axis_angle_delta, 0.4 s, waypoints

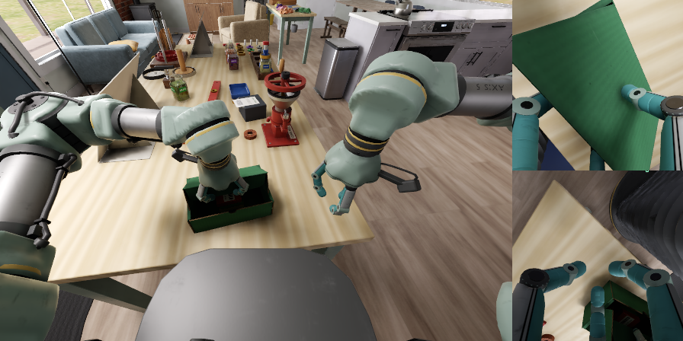R 344 -174 949, 0 0 -100, -34 94 0, 33, tips 0 -25 146, 21 12 146, -21 12 147. L 413 88 901, 27 7 -96, 93 24 28, 61, tips 0 41 146, 31 -20 146, -32 -19 146. Base. Head 0 47. Camera 105 -1 1297, 68 0 -73, 0 -100 0

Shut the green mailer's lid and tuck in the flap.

right position: 0.0 0.0 0.0; gripper: 3.3; index: 0.0 0.0 0.0; middle: 0.0 0.0 0.0
left position: -1.8 -0.5 -1.8; rotation: 0.03 0.99 -0.17 0.3; gripper: 6.4; thumb: 0.0 0.1 0.0; index: 0.1 -0.1 0.0; middle: -0.1 -0.1 0.0
base: 0.0 0.0 0.0
head: 0.3 0.0
